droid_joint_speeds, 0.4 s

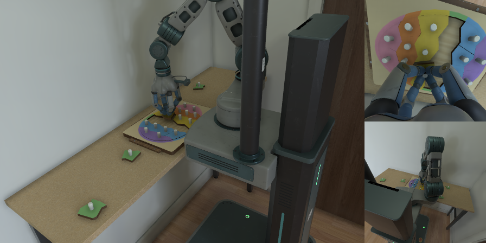R joints 79 -107 19 123 0 39 -30, 379 -12 852, 0 0 -100, 54 84 0, 9, tips 0 -14 156, 14 0 157, 0 13 157, -14 0 157. Torso joints 567. Base. Camera -339 800 1454, 53 -67 -52, -81 -58 -8

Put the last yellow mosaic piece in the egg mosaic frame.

[-0.02, 0.02, 0.06, 0.00, 0.00, -0.05, -0.04, 1.00, 0.000, 0.000, 0.000, 0.000, 0.000, 0.000, 0.000, 0.000, 0.000, 0.000, 0.000, 0.000, 0.000, 0.000, 0.000, 0.000]
